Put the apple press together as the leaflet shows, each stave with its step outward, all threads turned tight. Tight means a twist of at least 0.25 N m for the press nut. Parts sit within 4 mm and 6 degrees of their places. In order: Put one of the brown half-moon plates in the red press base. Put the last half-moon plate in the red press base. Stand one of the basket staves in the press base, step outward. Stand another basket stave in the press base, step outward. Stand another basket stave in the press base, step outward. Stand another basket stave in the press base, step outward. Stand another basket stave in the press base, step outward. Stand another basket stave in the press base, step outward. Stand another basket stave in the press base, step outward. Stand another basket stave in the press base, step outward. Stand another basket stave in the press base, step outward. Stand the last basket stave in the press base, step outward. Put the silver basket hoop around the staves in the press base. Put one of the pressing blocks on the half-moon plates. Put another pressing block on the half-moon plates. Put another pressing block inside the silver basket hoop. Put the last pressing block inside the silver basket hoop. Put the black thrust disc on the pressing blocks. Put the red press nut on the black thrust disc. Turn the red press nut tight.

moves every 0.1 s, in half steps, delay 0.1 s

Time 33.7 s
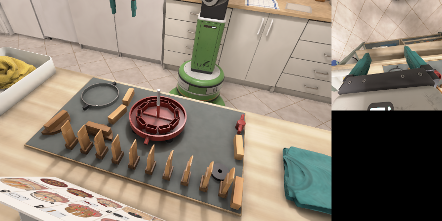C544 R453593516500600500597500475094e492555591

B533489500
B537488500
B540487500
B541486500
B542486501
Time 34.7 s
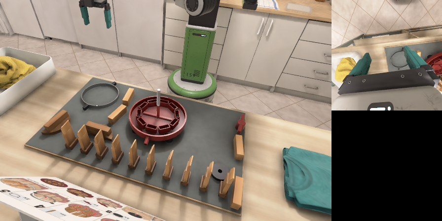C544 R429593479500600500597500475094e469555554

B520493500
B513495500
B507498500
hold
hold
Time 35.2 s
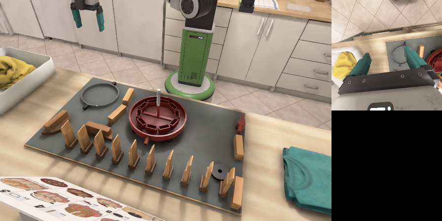C544 R424593472500600500597500475094e463555546

hold
hold
R498506488500486500460e496488493
R495512473500470500460e492468481
R490522451500450500460e484462469
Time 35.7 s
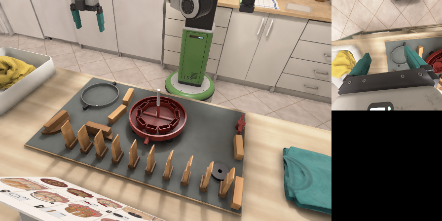C544 R424594470500600500598500481094e463555545

R487530435500432500460e471488456
R485536423500418500463e457518439
R484538419500414500500e455532434
R483540418498412501500e458536431
R485540416498410501500e462536430
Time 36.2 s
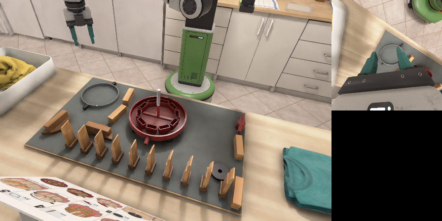C544 R420602452500600501589499546049e454554532

R485540416498410501500e466534429
R485538416498410501500e471530428
R483538418500410500500e474526423
R483540418500410500500e478526421
R485540416498410501500e482524419
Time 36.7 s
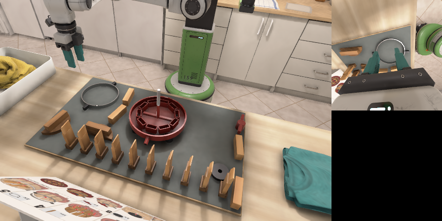C544 R416613430501600500527499596044e446562512

R485538416498412501500
R485538416498412501500
R484540419498410501500e494520419
R484540419498410501500e499514418
R484538419498412501500
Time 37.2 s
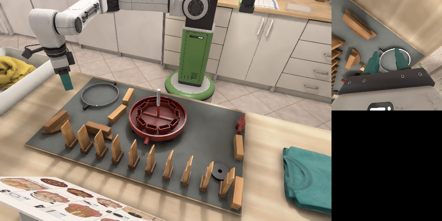C544 R412625406501600500442500581044e443569486

R485538429498424501500
R489534444498440501500
R493528464498460501500
R495520478498476501500
R497512490500488500500
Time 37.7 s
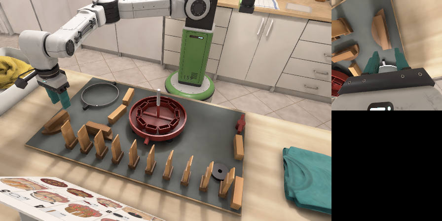C544 R409633393500600500411500546044e444573472

R499508496
hold
hold
hold
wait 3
R503512500
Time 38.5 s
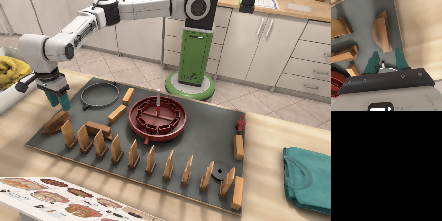C544 R409634392500600500410500543044e445574471

R503524500e501508502
R503536500e503512503
R501538502498500501488
R501532502
R500516500500500500460
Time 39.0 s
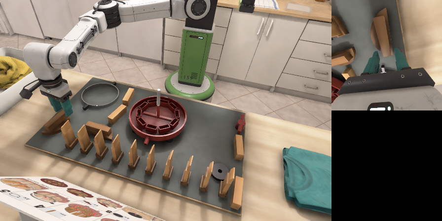C544 R410642392500600500410500543044e445577471

R500506500500500500460
R500502500500500500460
R500500500500500500464
hold
hold
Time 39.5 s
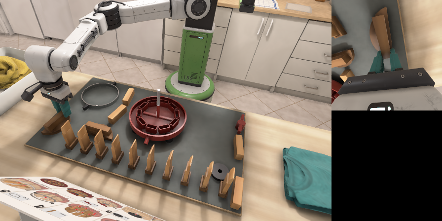C544 R410643392500600500410500543021e445578471

R501496502
R507482499500502500500
R519464497500508500500
R546450493500520500500
R573440491500532500500e494472518
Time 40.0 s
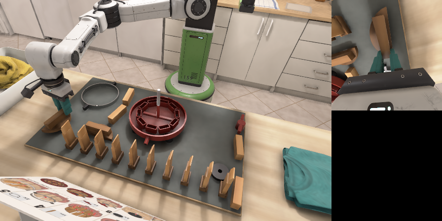C544 R412639392500600500412500547021e445577471

R595438488500540500500e494468515
R605440488500546500500e496468511
R611442486502548499500
R611442486502548499500
R611442486499546498500
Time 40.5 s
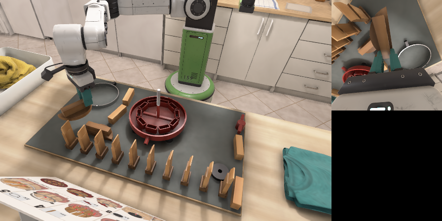C544 R438623389499600500436499577021e444570475

R611442486499546498500
R611440486502548499500e507458468
R611442483502548499500e509454464
R611442483500548500500e512452461
R611442486499548498500e517450455
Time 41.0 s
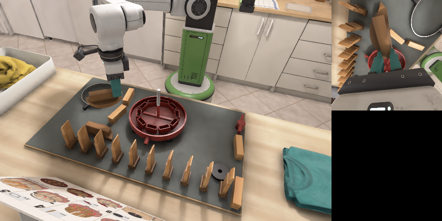C544 R467608385499600500473500596021e445561469

R611442486500548497500e521448451
R611440486502548499500
R612446484500548500500
R609462484500546500500
R586514488499536498500e524484454
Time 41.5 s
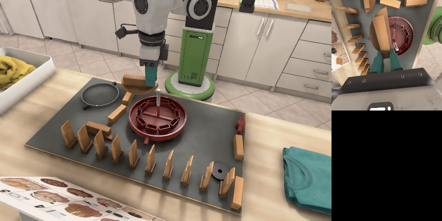C544 R496594381499600500516500599021e451548455

R556570492500526500500e508520469
R526606497e496552483
R509618498e491564492
R500608500
R500590500
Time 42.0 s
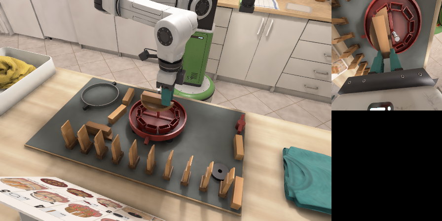C544 R506616380500600500531500595021e453554447

R501562502
R500540503
R498520501
R499510498
hold
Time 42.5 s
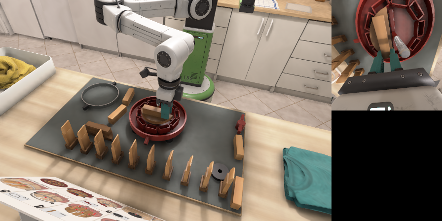C544 R506628380500600500531500595021e453564447

R500500500
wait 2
R503498503
R505498506
R504502507500498500500
R501506504
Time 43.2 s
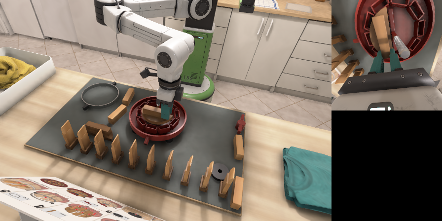C544 R507629380500600500531500595021e453564447

R500508500
R500508500
R500510500
R500510500
R500510500e498502501
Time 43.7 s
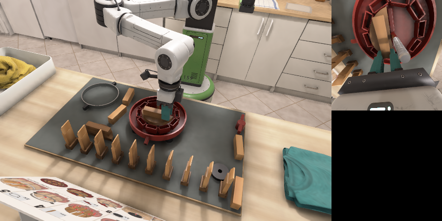C544 R507631381500600500530500595021e452566447

R500508500e498500501
R500508500
R500510500
R500510500
R500510500
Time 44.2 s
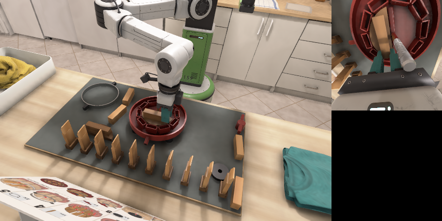C544 R507634381500600500530500595021e453567447

R501508502
R501508502
R500506500
R500504500
hold
hold
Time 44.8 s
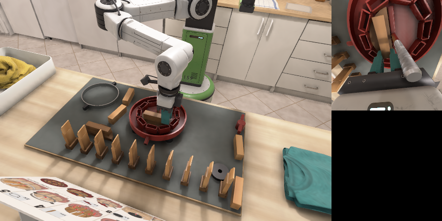C544 R507636381500600500530500595021e453568447

R500500500
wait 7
R500500500500500500510
R500500500500500500508
hold
hold
R500494500500500500513
R500480500
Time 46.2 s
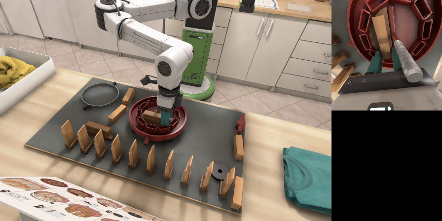C544 R507636381500600500530500595029e453569447

R500458500
R500426503
R498398501e501440504
R497382500e502426509
R486386499e505434509
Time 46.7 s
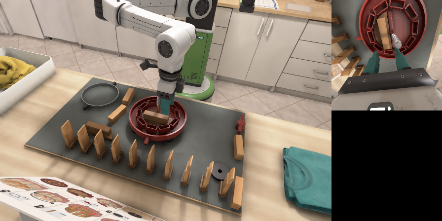C544 R507618381500600500530500595044e452560447

R450424493e495460525
R415470485502502499500e487492532
R394516482e481522534
R390546480500502500500e482536531
R387558480e485538526
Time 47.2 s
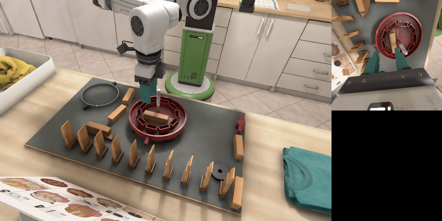C544 R488608377500600501531499595044e451553453

R388560482498502501500e488538520
R388562482e492540512
R395566484498502501500e495542504
R416568487e497542500
R443566491e500538494
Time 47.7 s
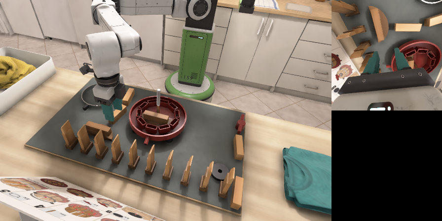C544 R460624373501600500533500594044e448563458

R469554494
R487540497
R496518498
R502510499
hold
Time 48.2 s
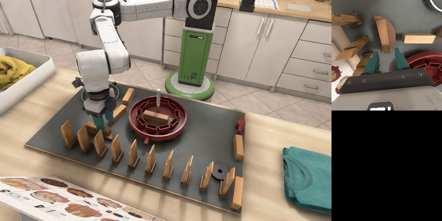C544 R454635372500600500533500594044e448570458

hold
hold
R500510500
R503522500
R503532500
R500534500500500500488
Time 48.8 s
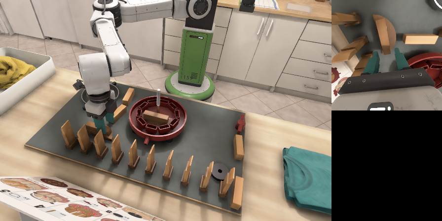C544 R454637372500600500533500594044e448572457

R500526500
R500514500500500500460
R500504500500500500460
R500502500500500500466
hold
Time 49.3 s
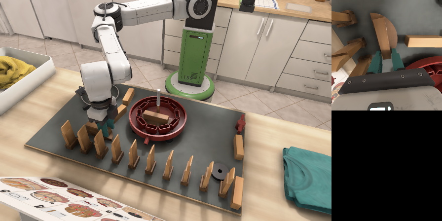C544 R454643371500600500533500594025e449576457

hold
hold
R501496502
R504480502
R508460504e497474503
R527434511e493456511
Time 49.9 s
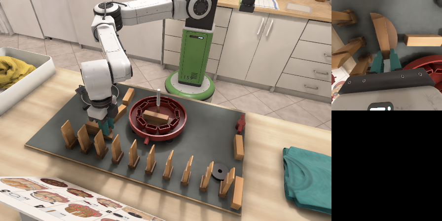C544 R455641372500600500533500595021e448575457

R548416520e492450512
R570410530
R581408534
R588414536502498499500e501446507
R589414535e504442502
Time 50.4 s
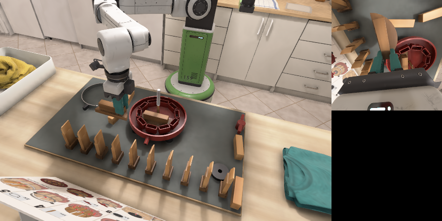C544 R471619378500600499533501595021e447563461

R589414535502498499500e507442499
R589414538
R589412538
R589414538500498500500
R593428537e521442482
